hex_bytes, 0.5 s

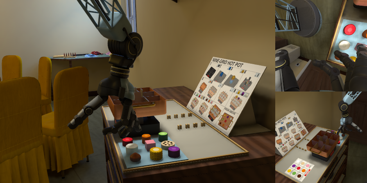R -107 312 819, -24 97 -8, 91 26 33, 146, tips 0 -115 162, 30 115 165, 0 54 178, -30 -18 162. Camera 424, -1 23 97, 100 4 0

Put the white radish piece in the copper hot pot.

80080C85780080080007C8007EF7F58008008008008008008007CE79C
